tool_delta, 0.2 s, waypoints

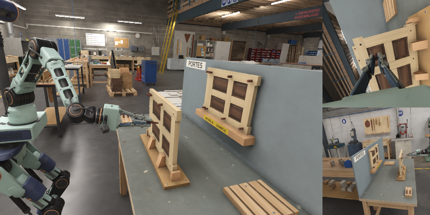R -51 295 735, 96 18 23, -17 98 -6, 12. Base. Camera 564, 1 30 95, 100 -4 0

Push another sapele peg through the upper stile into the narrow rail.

R537466515515494500488 B500500500
